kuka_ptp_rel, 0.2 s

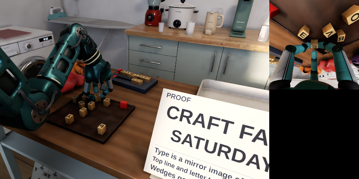R joints -12 18 104 -30 -101 -103, 520 65 36, 20 23 -95, -34 93 15, 22, tips 0 -19 153, 18 11 152, -16 9 152. Torso joints 689. Base. Camera 1 -355 406, 79 39 -47, 45 -89 2

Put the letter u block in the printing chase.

PTP_REL {A1 -0.01, A2 0.29, A3 0.55, A4 -0.09, A5 -0.74, A6 -0.42}
GRIP(4.7)
SET_index({index_x -1.6, index_y -0.3, index_z 0.6})
SET_middle({middle_x 1.0, middle_y -0.1, middle_z 0.3})
